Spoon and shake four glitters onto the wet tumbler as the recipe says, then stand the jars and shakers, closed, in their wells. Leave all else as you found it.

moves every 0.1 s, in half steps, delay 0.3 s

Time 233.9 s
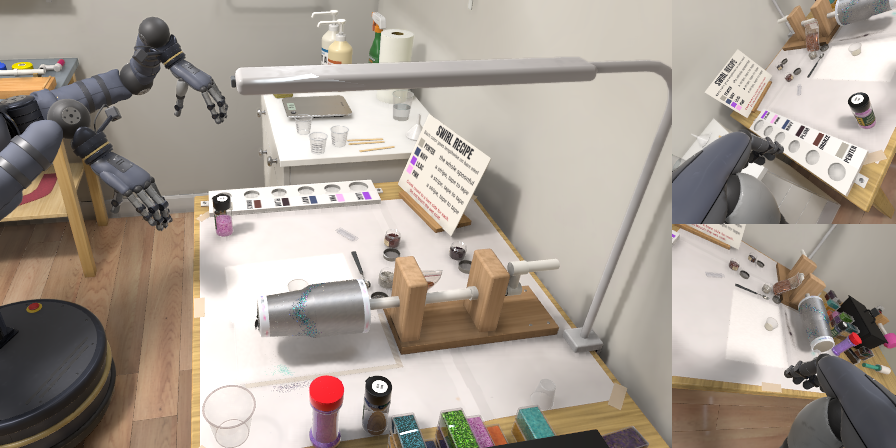C534 R406655490500600500596500472096t515488623i521606624m504606625r487607622l472604602e332640442 L416644591500600500404500528096t515512623i521394624m504394625r487393622l472396602e358643653

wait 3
Re499496497 Le498496503
hold
R500502500e499494495 Le493490507
Re499492495 L498502499e492486509
Re497488493 Le492484509
Re497488493 Le492486509
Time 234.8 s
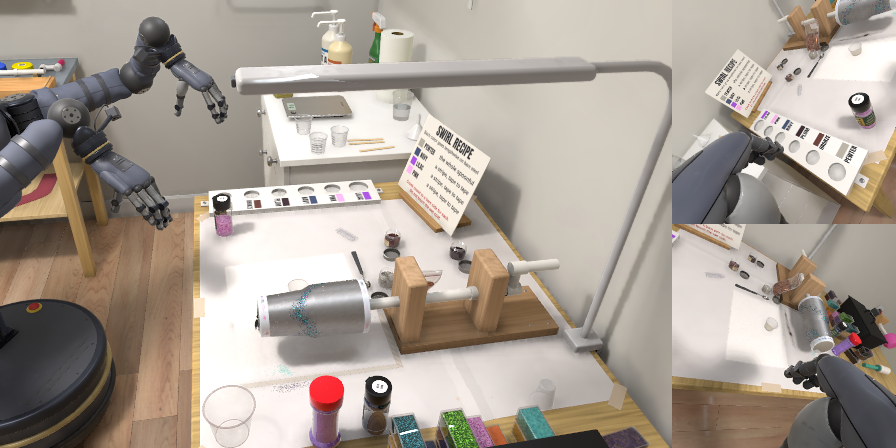C534 R406655490500600500596500472096t515488623i521606624m504606625r487607622l472604602e332639442 L416644591500600500404500528096t515512623i521394624m504394625r487393622l472396602e358642654

Re497488493 Le491482511
Re497488493 L500500500e491480511
Re497488493 Le491482511
Re497486493 Le491480511
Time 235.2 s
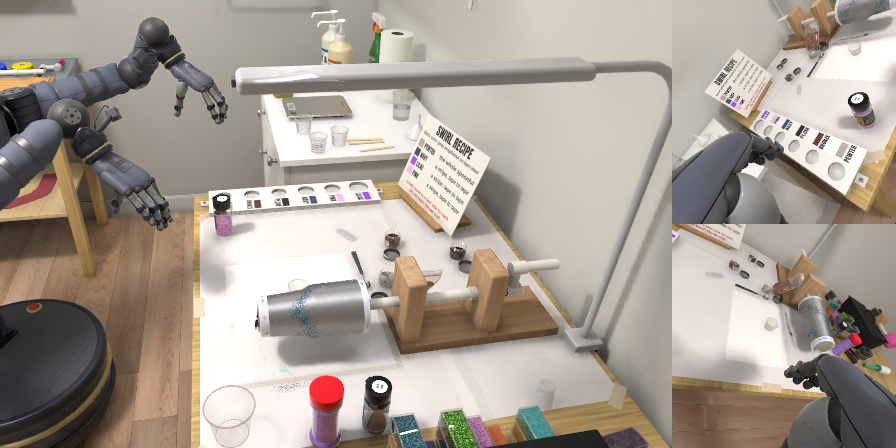C534 R406655490500600500596500472096t515488623i521606624m504606625r487607622l472604602e332636441 L416644591500600500404500528096t515512623i521394624m504394625r487393622l472396602e356638656

Re497482493 Le488474512
Re497484493 Le488474512
R498502499e497484493 Le489474510
Re495480492 Le489472510
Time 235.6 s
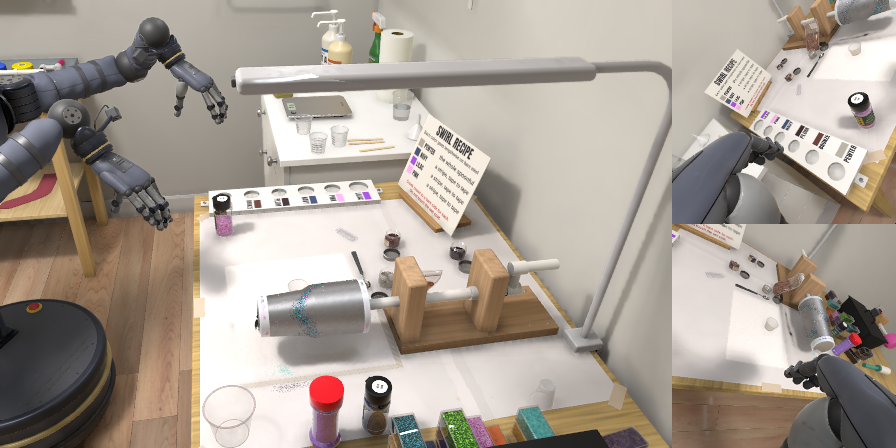C534 R406655490500600500596500472096t515488623i521606624m504606625r487607622l472604602e331633439 L416644591500600500404500528096t515512623i521394624m504394625r487393622l472396602e354633658

Re496482495 Le489474510
Re498484496 Le492476509
Re497486498 Le491478506
Re497482498 L500500500e490472508
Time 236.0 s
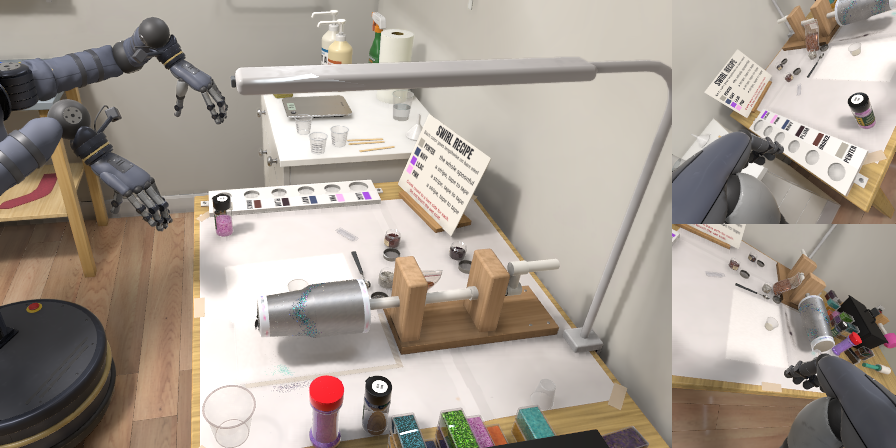C534 R406655490500600500596500472096t515488623i521606624m504606625r487607622l472604602e330629438 L416644591500600500404500528096t515512623i521394624m504394625r487393622l472396602e352627660

Re495478497 Le490466508
Re495478497 Le490466508
Re495478497 Le490466508
R500500500e495478497 Le491466506
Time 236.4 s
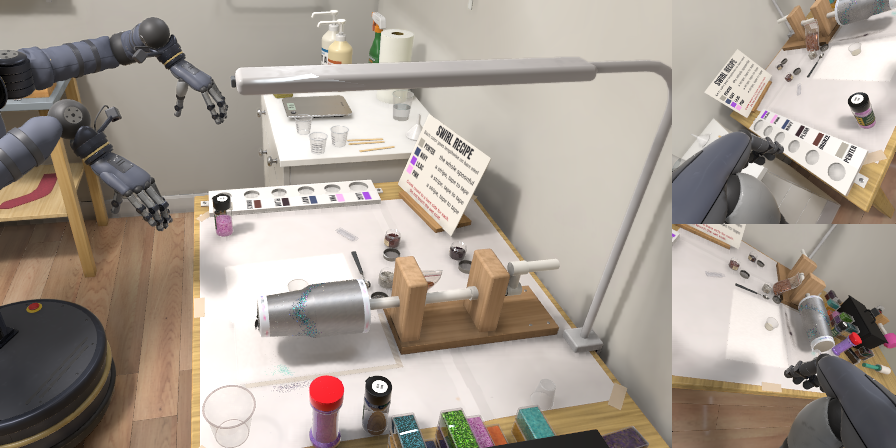C534 R406655490500600500596500472096t515488623i521606624m504606625r487607622l472604602e330625437 L416644591500600500404500528096t515512623i521394624m504394625r487393622l472396602e350621662

Re495478497 Le492468505
Re496480500 Le492468505
Re496482500 Le495470504
Re497486501 Le496476502
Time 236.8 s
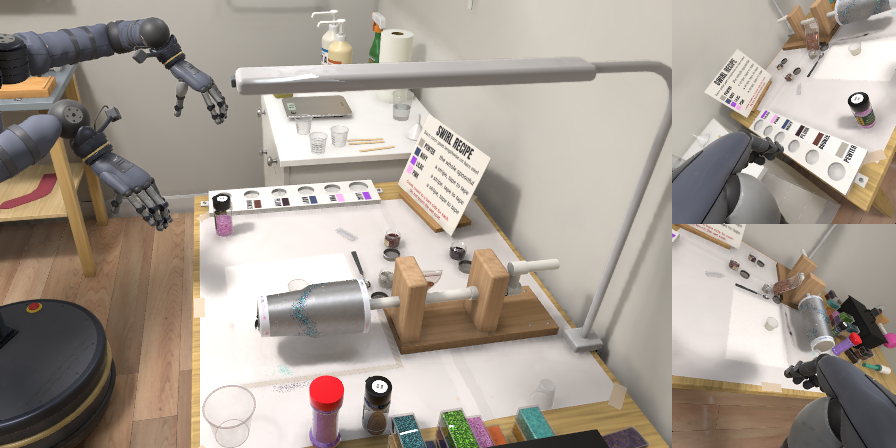C534 R406655490500600500596500472096t515488623i521606624m504606625r487607622l472604602e329620437 L416644591500600500404500528096t515512623i521394624m504394625r487393622l472396602e348614663

R500498500e498488499 L500498500e496482502
Re498488499 Le497484501
Re498490499 Le497486501
Re497492501 Le499490502
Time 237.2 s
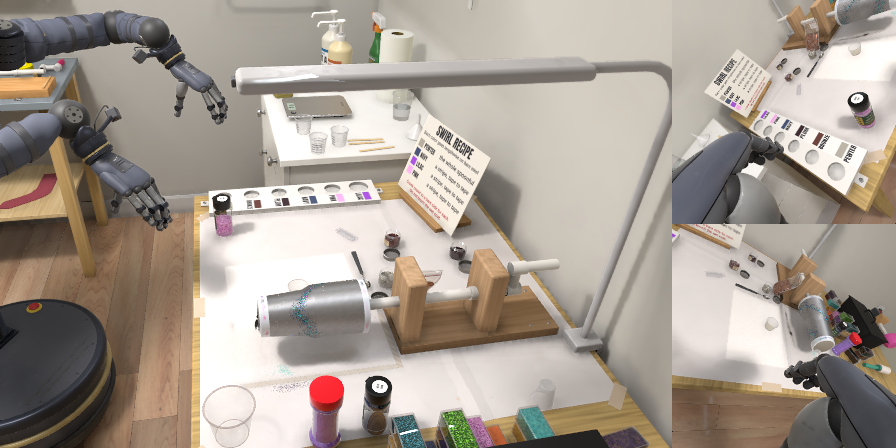C534 R406655490500600500596500472096t515488623i521606624m504606625r487607622l472604602e328617437 L416644591500600500404500528096t515512623i521394624m504394625r487393622l472396602e347608664

hold
hold
hold
hold
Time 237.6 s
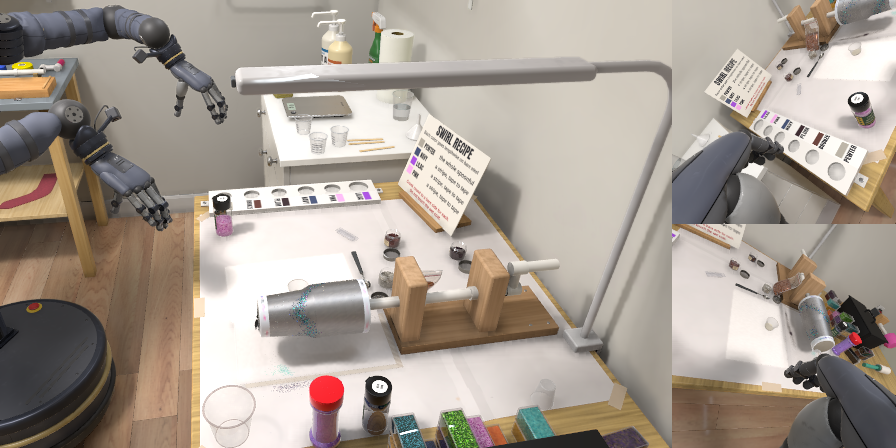C534 R406655490500600500596500472096t515488623i521606624m504606625r487607622l472604602e327615437 L416644591500600500404500528096t515512623i521394624m504394625r487393622l472396602e347606664

hold
Li499500500m500505500r500501500
Li497500500m500529496r500518501l500505503
Li496500500m501553477r500547490l503533506
Li496500500m502551460r502561461l507560489
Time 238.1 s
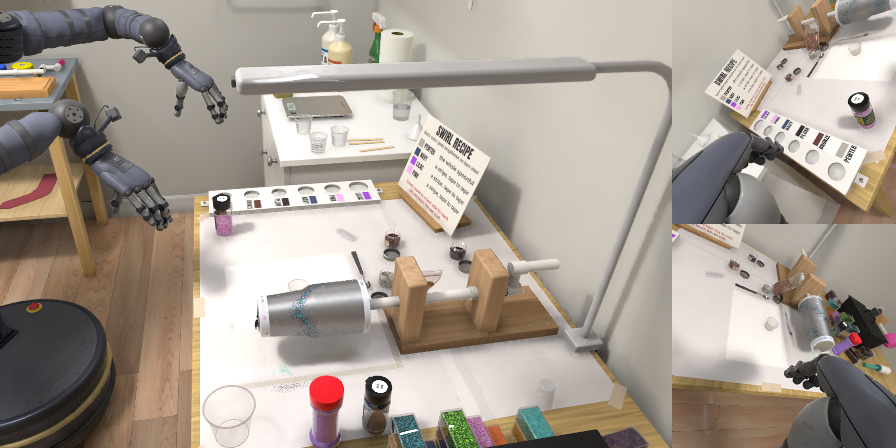C534 R406655490500600500596500472096t515488623i521606624m504606625r487607622l472604602e327615437 L416644591500600500404500528096t515512623i520394624m504398625r488395622l472396602e347606664

Li497500500m502529457r503542450l507555459
Lm501509473r502516460l502527455
Lm500501490l500503473
Lm500500497l501499493
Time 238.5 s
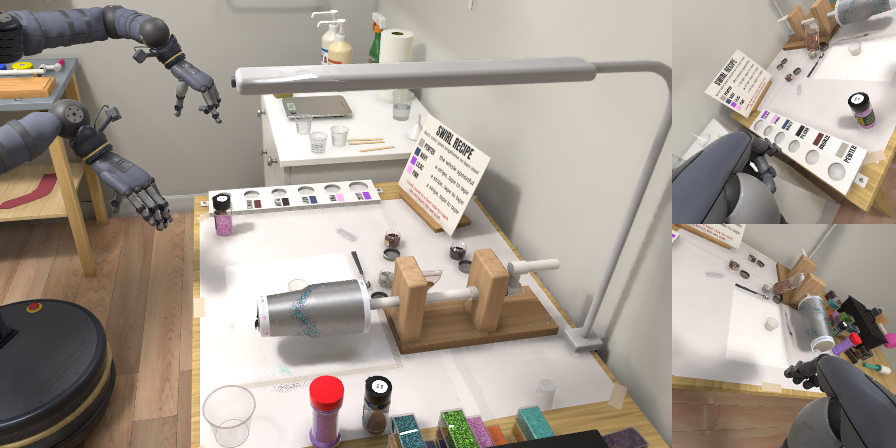C534 R406655490500600500596500472096t515488623i521606624m504606625r487607622l472604602e327615437 L416644591500600500404500528072t515512623i516395624m506455586r489458585l478458589e347606664

L500500500t500497501i500503501r500500497l501500496
R500496493498498499500 L501514503503496499500t500489501i500511501
R498494485497496501500 L502532504508490498500t500489501i500512501
R498492473495494501500 L503554507514484497500t500489500i500511496
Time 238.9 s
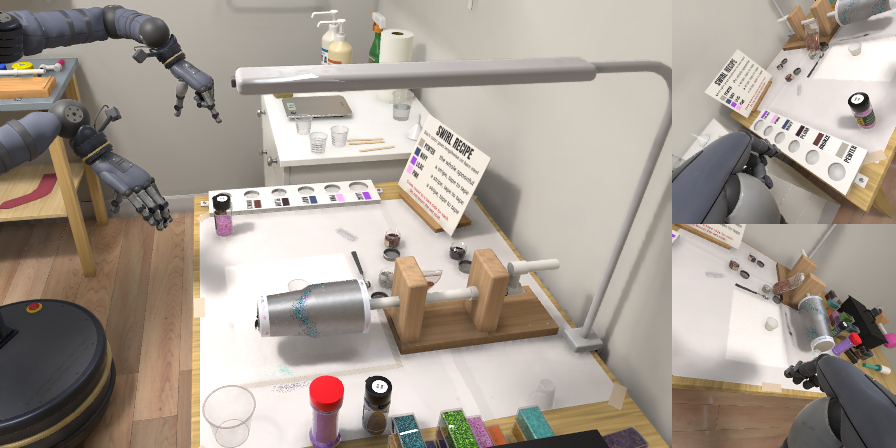C534 R406655490500600500596500472096t515488623i521606624m504606625r487607622l472604602e327615437 L416644591500600500404500528070t515512623i515397625m506456575r490460567l479461562e347606664

R499490464492494502500 L504572509518478494500t500491496i500510489
R500490469495494501500 L505566508515480495500t500489489i501512483e517516484
R499492478497496501500 L504548505511486497500t501488484i501510487
R498496487497498501500 L502524504507492497500t501490486i501510493
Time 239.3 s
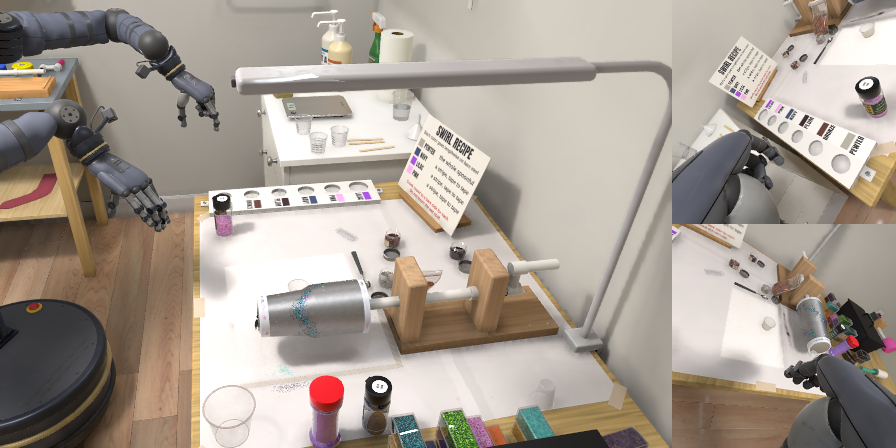C534 R405653485499600496597500475096t515488623i521606624m504606625r487607622l472604602e325614434 L417655593502600509401501517046t515496624i515414621m506456575r490460566l479461560e349610662

L499508502503498499500t501488492i501510498
Lt500490497i500505499
Lt501491499i501505500
Lt499501500i500502500
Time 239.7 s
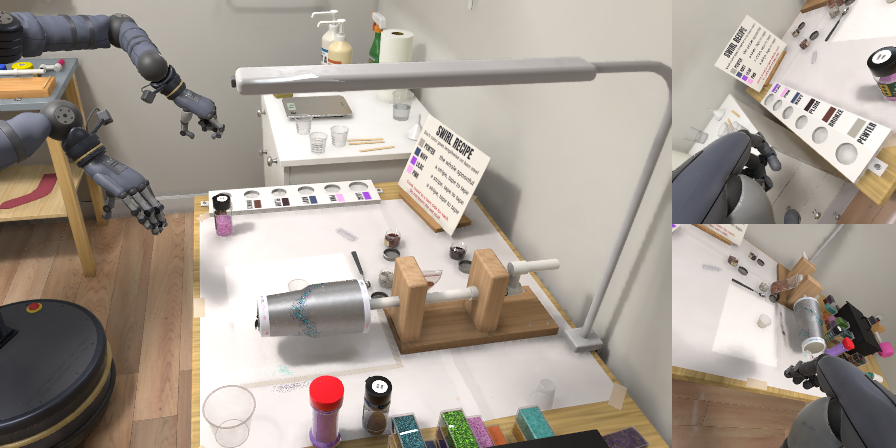C534 R405652481499600494597500477096t515488623i521606624m504606625r487607622l472604602e324613433 L417662594503599515401501510024t517481607i517429608m506456575r490460566l479461560e351612660

Lt500496498i501509496m500500497r500499498l500499498
L500498500t500499500i500502500m500501500r500499500l500499500 B505500498
Lt501498500m500500501r500500501l500500501 B512500496
Lt500498500i500502501m500500501r500500501l500500501 B521500493
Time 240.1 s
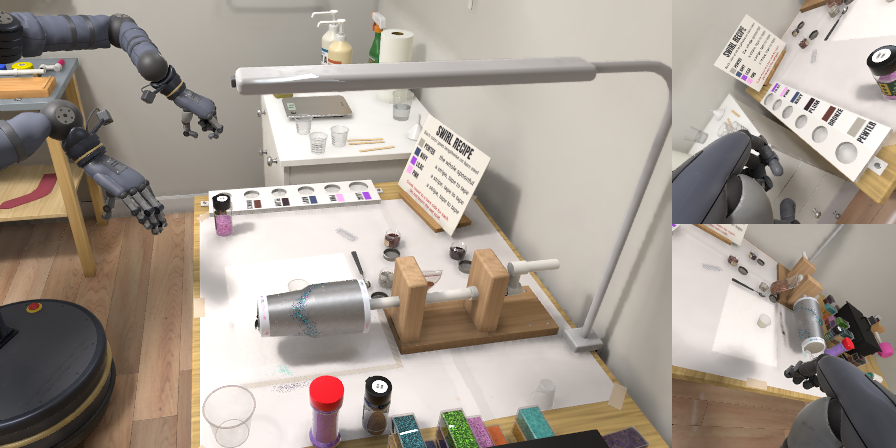C534 R405652481499600494597500477096t515488623i521606624m504606625r487607622l472604602e324613433 L417662594503599515401501510012t517474605i518437605m506456573r490460565l479461559e351611660

Lt501489496i502511495m500500497r500500498l500500498 B528500490
Lt500499501i500499501m500500501r500500501l501500500 B536500488
Lm500500501r500500501 B543499486
Lt500505502l500500501 B549499483
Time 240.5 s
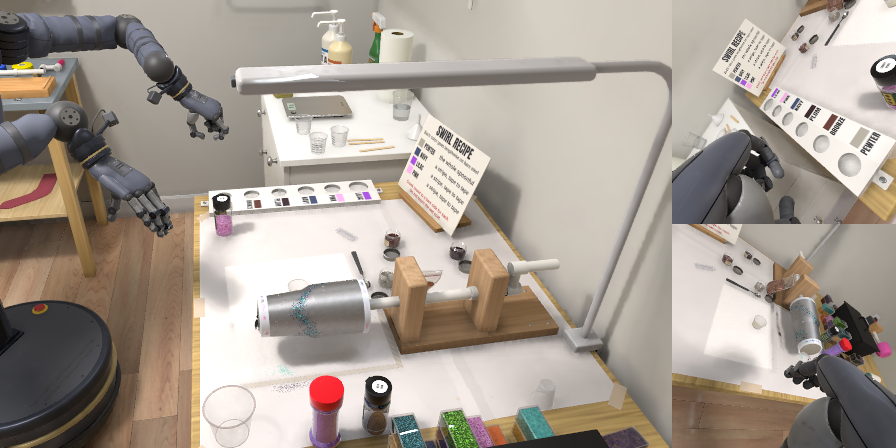C534 R412652477499600494597499476096t515488623i521606624m504606625r487607622l472604602e330613429 L426662589503599515401501512006t517469605i518440606m506457573r490460565l478461559e361611656

B554499482
B559499482
B563499480
L501500498 B566499478
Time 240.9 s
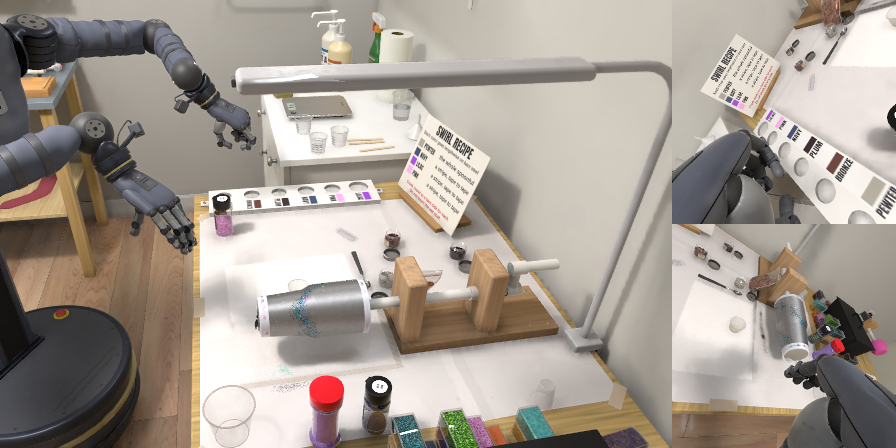C534 R428652463499600494596500471096t515488623i521606624m504606625r487607622l472604602e344613420 L448662574504599514401501517010t517471606i518435608m506457574r490460566l479461560e386611644

B568498477
B570498477
R499500497 L499500497 B570498478
B569499479
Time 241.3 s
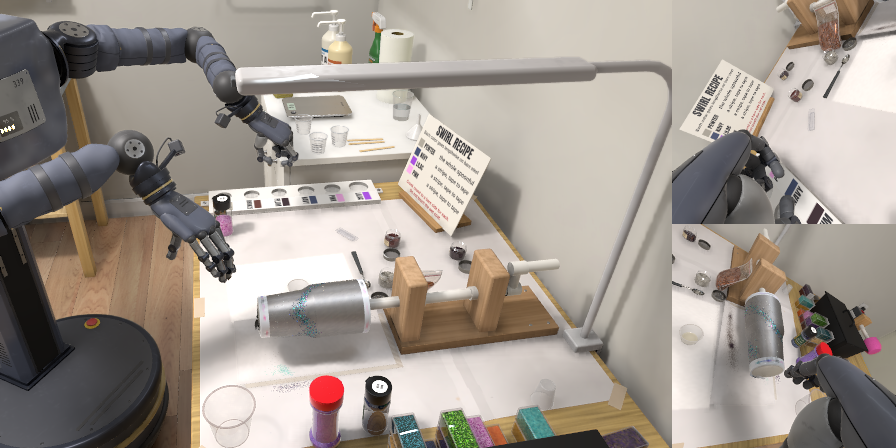C534 R450652443498600494593500464096t515488623i521606624m504606625r487607622l472604602e363613406 L477662553505599514403501524011t517471606i518435608m506457574r490460566l478461560e420611627

B568499479
B565499479
B562498478
B557499481
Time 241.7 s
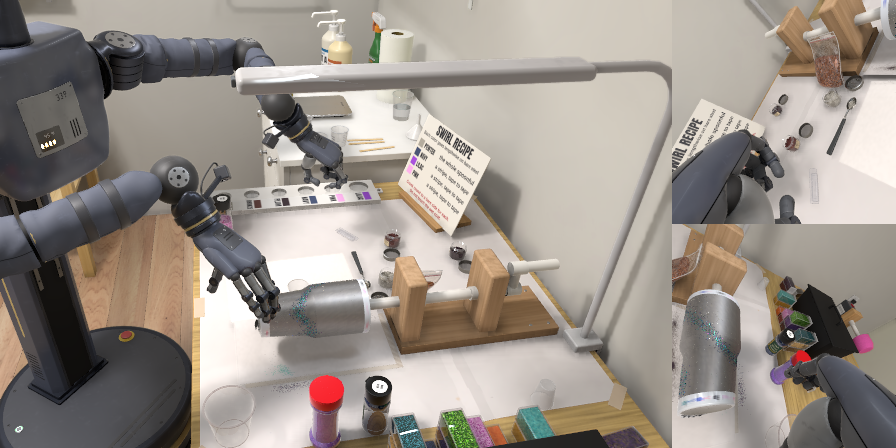C534 R471652421498600494591500458096t515488623i521606624m504606625r487607622l472604602e382613389 L506662528505599514405501530011t517471606i518435608m506457574r490460566l478461560e454612606

L497498501 B552499484
R498498503 B546499486
L498498503 B540499486
B533499490
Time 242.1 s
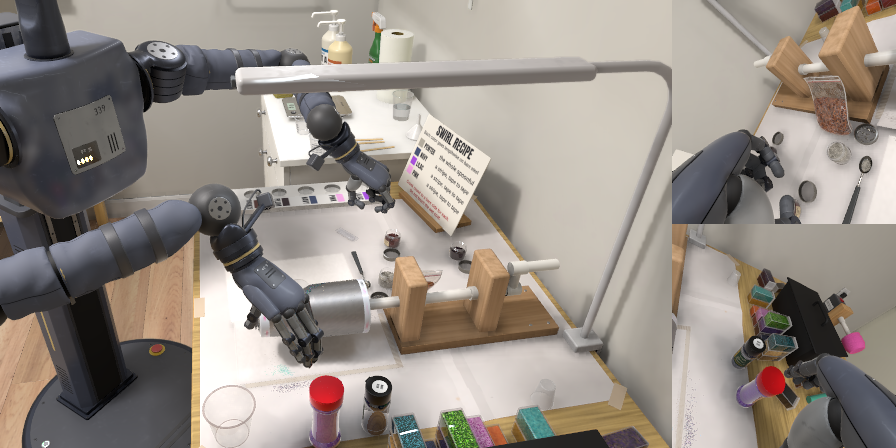C534 R488652400497600495588500453096t515488623i521606624m504606625r487607622l472604602e397613375 L529662506506599514407501536011t517471606i518435608m506457574r490460566l478461560e481611587

B526499493
B518500496
B510500498
hold
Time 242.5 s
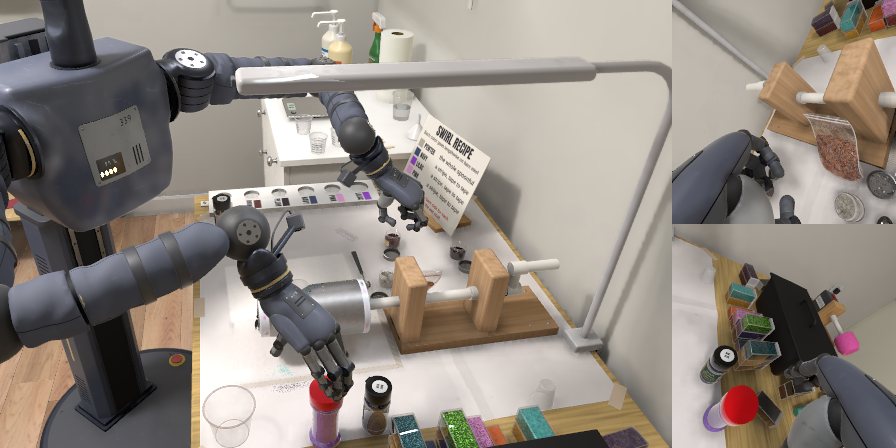C534 R497652388497600495586500450096t515488623i521606624m504606625r487607622l472604602e405613366 L542662492507599513408501539011t517471606i518435608m506457574r490460566l478461560e497611575

hold
hold
hold
hold
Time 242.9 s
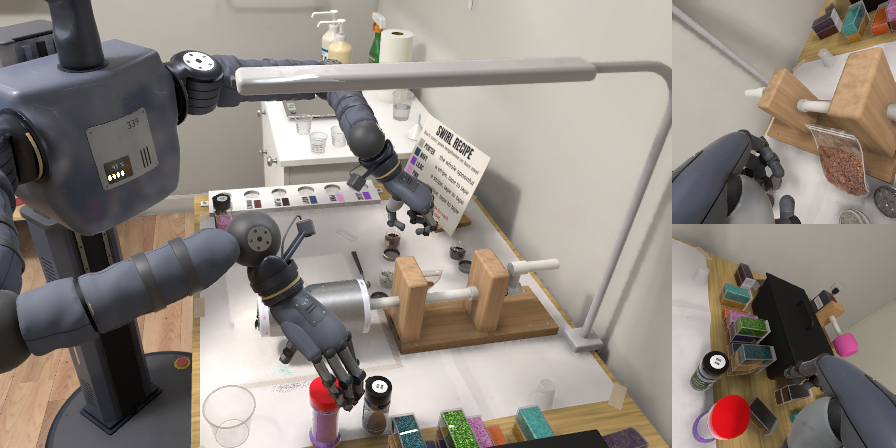C534 R499652387497600495586500450096t515488623i521606624m504606625r487607622l472604602e407613364 L543662490507599513408501539011t517471606i518435608m506457574r490460566l478461560e499611573

hold
hold
L490510508498494499500
L479526515496484500500
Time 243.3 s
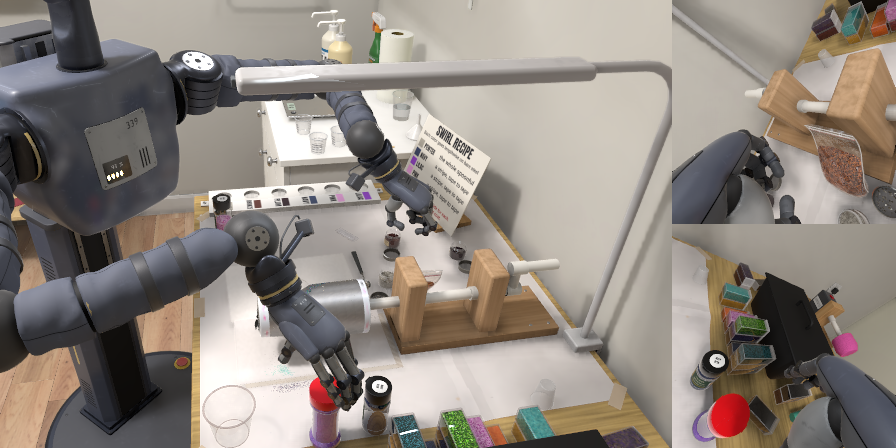C534 R498652386497600495586500449096t515488623i521606624m504606625r487607622l472604602e406613364 L543662490507599513408501540011t517471606i518435608m506457574r490460566l478461560e500611573

L463544529493474500500
L452560541491464499500
L443570547491458499500
L440572548488456500500
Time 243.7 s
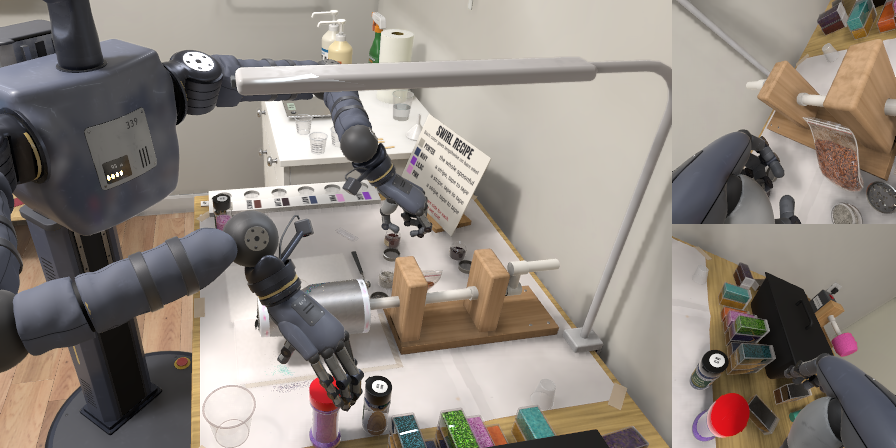C534 R498652386497600495586500449096t515488623i521606624m504606625r487607622l472604602e406613364 L539667493506599511404502529011t517471606i518435608m506457574r490460566l478461560e498613575

L441572546488458500500
L446566542491462499500
L460550532493470500500
L474532519495480501500
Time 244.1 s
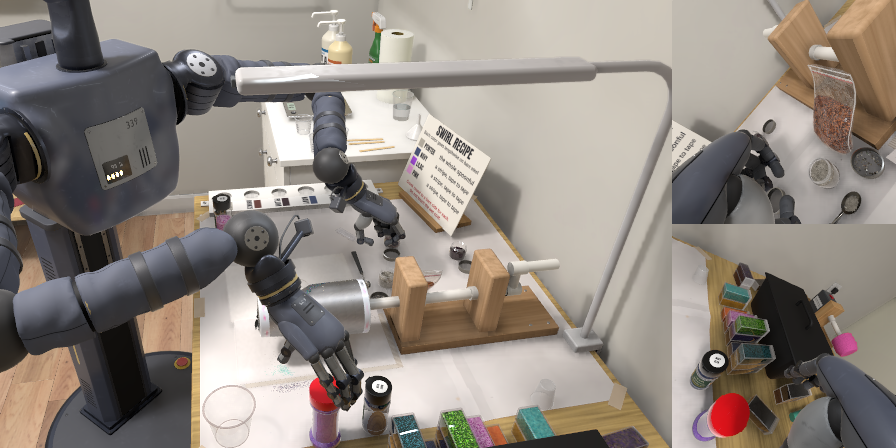C534 R498652386497600495586500449096t515488623i521606624m504606625r487607622l472604602e406613364 L526683504504600504400504497011t517471606i518435608m506457574r490460566l478461560e493617580

L488516509497490501500
hold
L498500499
hold
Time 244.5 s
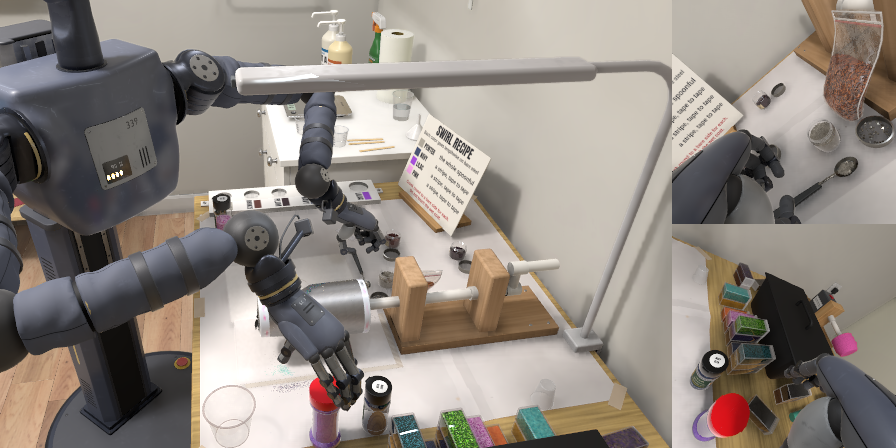C534 R498652386497600495586500449096t515488623i521606624m504606625r487607622l472604602e406613364 L520691508504600500402504480011t517472606i518435608m506457574r490460566l478461560e492620581

L500500500
L500504500
L500510500
L500520500
L502526501
L501528503e504504493
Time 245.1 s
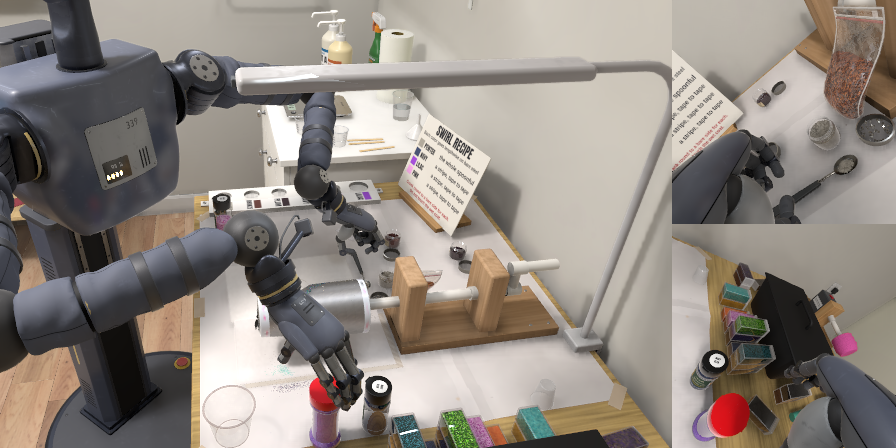C534 R498652386497600495586500449096t515488623i521606624m504606625r487607622l472604602e406613364 L520692508504600500402504481011t517472606i518435608m506457574r490460566l478461560e492620581

L499528502
L502520501
L500514500
L500506500
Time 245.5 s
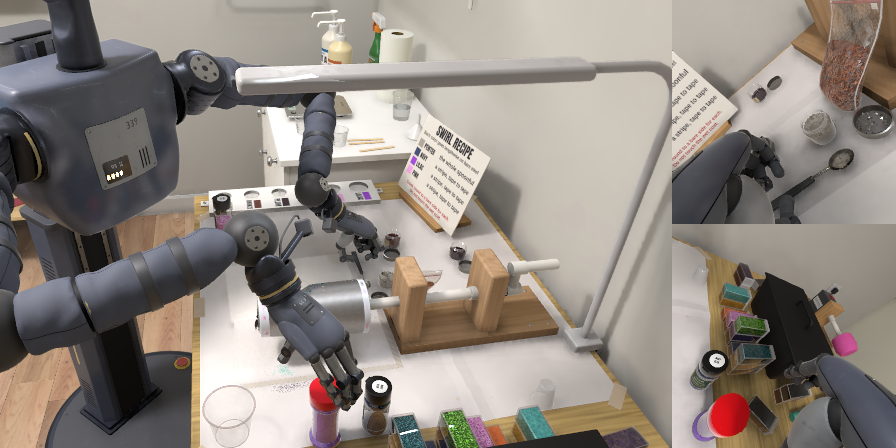C534 R498652387497600495586500449096t515488623i521606624m504606625r487607622l472604602e406613364 L520698509504600500402503481011t517472606i518435608m506457574r490460566l478461560e492622579

hold
hold
hold
hold
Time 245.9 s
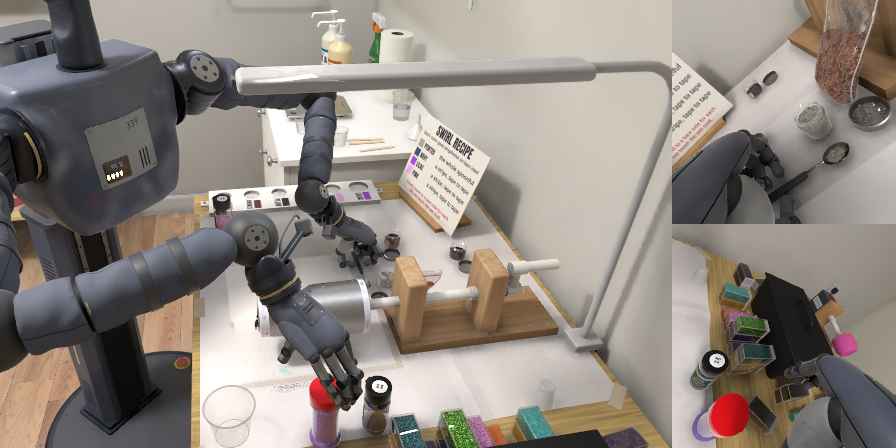C534 R498652386497600495586500449096t515488623i521606624m504606625r487607622l472604602e406613364 L520700509504600500402503481011t517472606i518435608m506457574r490460566l478461560e492623579

L500502500
hold
L498502499
hold
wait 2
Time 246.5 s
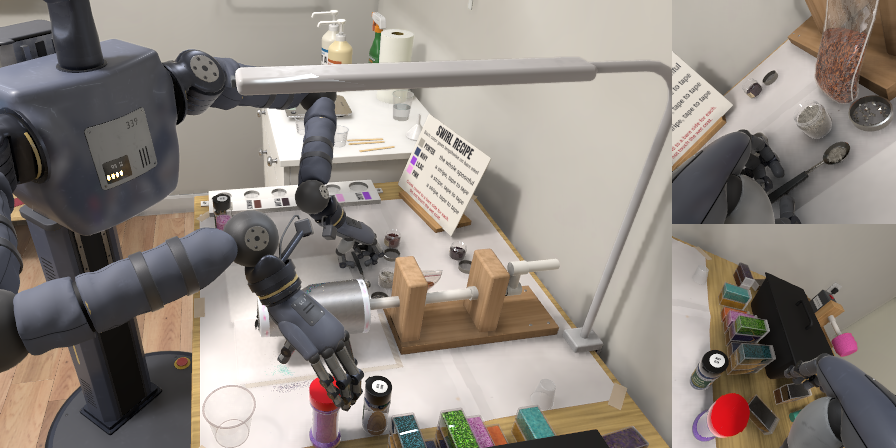C534 R498652386497600495586500449096t515488623i521606624m504606625r487607622l472604602e406613364 L520700509503600500402503481011t517472606i518435608m506457574r490460566l478461560e492623579

hold
Lt500495500i500505500
hold
Li501506500
Lt500498500i501506500
Li501506500
Lt500498500i500506499
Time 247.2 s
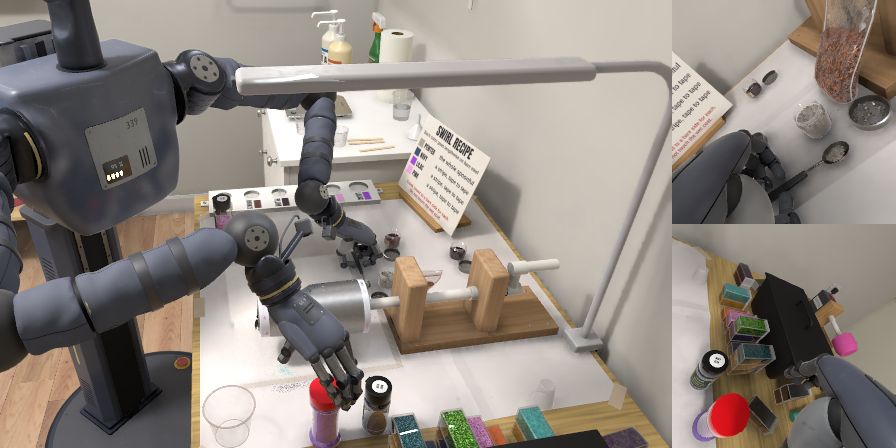C534 R498652386497600495586500449096t515488623i521606624m504606625r487607622l472604602e406613364 L520700509503600500402503481004t517467606i518440608m506457574r490460566l478461560e492623579

Lt500497500i500506499
L500502500t500500499i500502499
Lt501499498i501502498m500500497r500500497l501500498
hold
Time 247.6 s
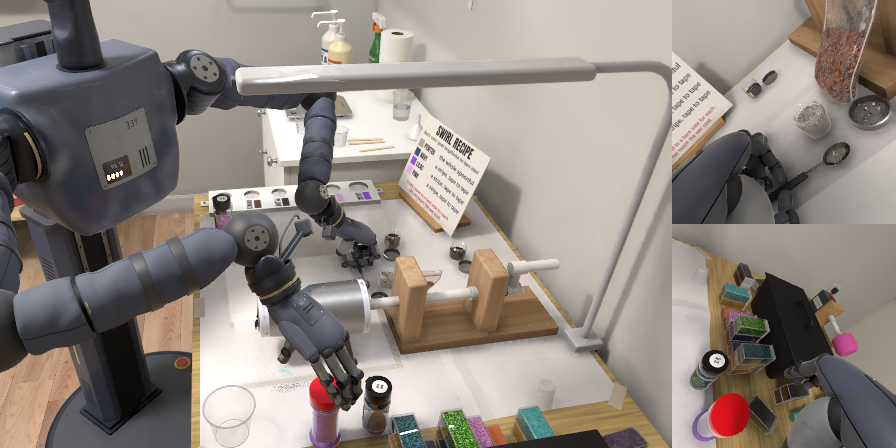C534 R498652386497600495586500449096t515488623i521606624m504606625r487607622l472604602e406613364 L520700509504600500402504481000t517466607i519446609m506457574r490460566l478461560e492623579

Lt500496499i500504499m500500497r500500497l501500497
Lm500500497r500500497
Lt500497499i501504498m500500497r500500497l500500498
Lm500500497l500500498
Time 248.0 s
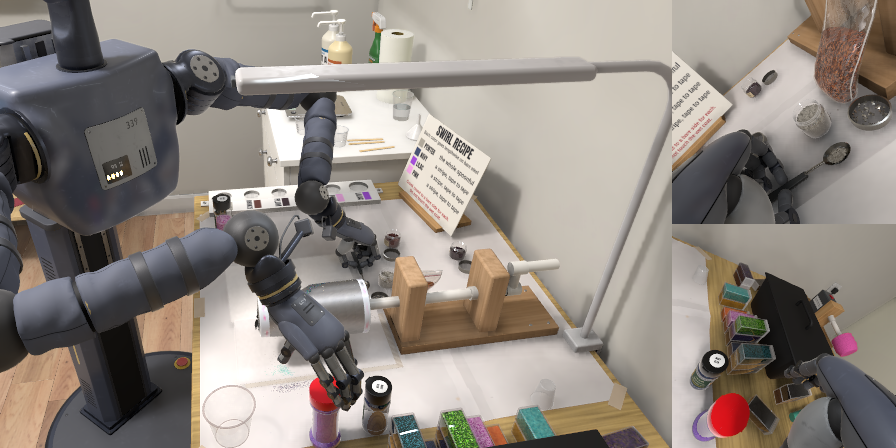C534 R498652386497600495586500449096t515488623i521606624m504606625r487607622l472604602e406613364 L520701509504600500402504481000t518466606i519445608m506457571r490460563l479461557e492623579

hold
L500502500m500499498r500499499l500499498
hold
hold
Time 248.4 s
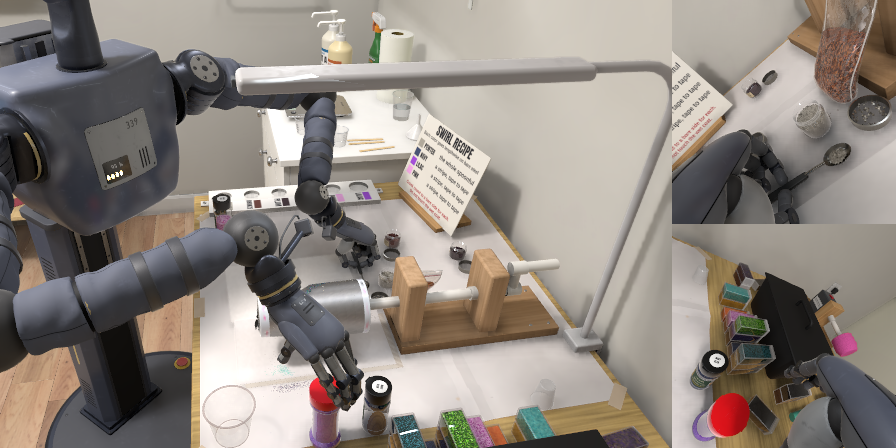C534 R498652386497600495586500449096t515488623i521606624m504606625r487607622l472604602e406613364 L520701509504600500402504481000t518465606i519446608m506456566r490459559l479459553e492623579

Li500504498r499499499
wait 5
L502500501
L501496503500498500500
L500490500
L500486500
L500484500
L500484500502500501500
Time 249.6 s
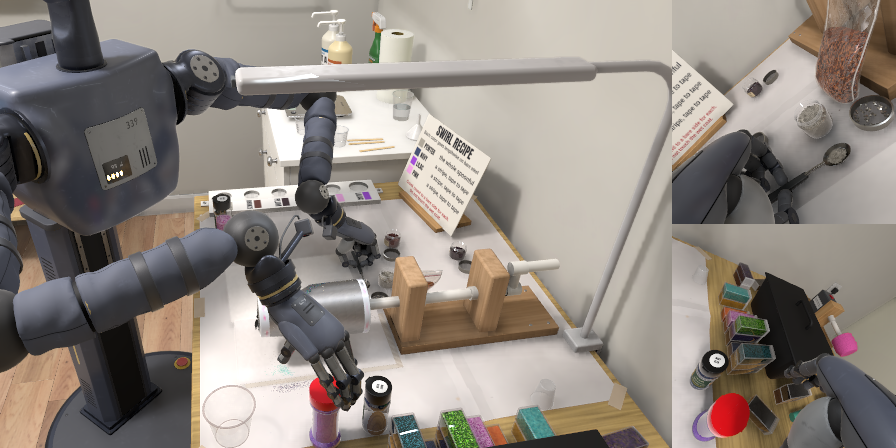C534 R498652387497600495586500449096t515488623i521606624m504606625r487607622l472604602e406613364 L520700509503600500402503480000t518465606i519445608m506456566r490459559l478459553e492623579

L500488500
L500492500
hold
hold
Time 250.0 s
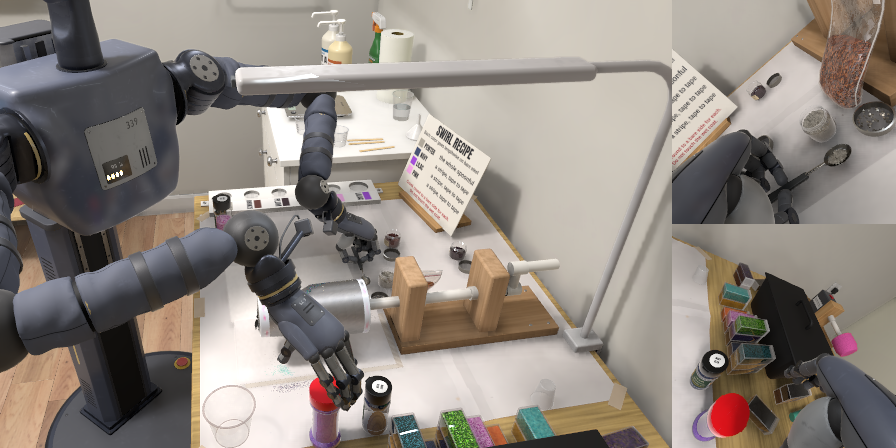C534 R498652386497600495586500449096t515488623i521606624m504606625r487607622l472604602e406613364 L520697509503600501402503480000t518465606i519445608m506456566r490459559l478459553e492621579

L500500500
hold
L500498500
L500490500
L500478500
L500464496501504498500
L500454488501512498500
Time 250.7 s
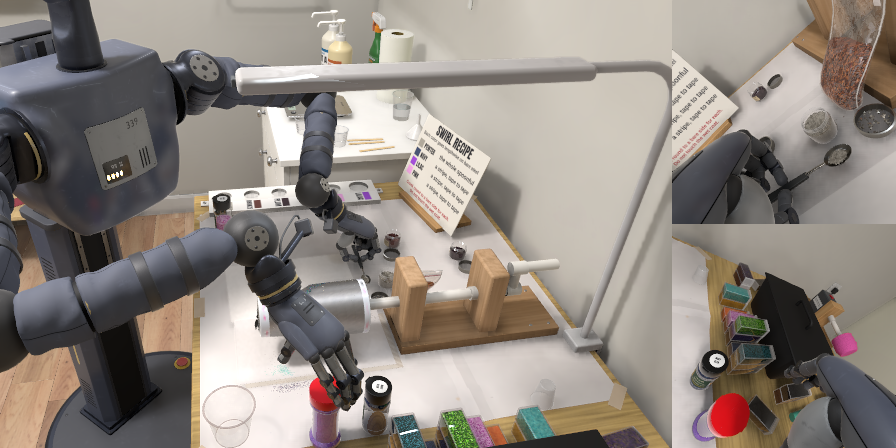C534 R498652386497600495586500449096t515488623i521606624m504606625r487607622l472604602e406613364 L520695509503600501402503480000t518465606i519445608m506456566r490459559l478459553e492621580

L499452478500522500500
L497456470499530502500
L498460466501536503500
L498462461502538501500
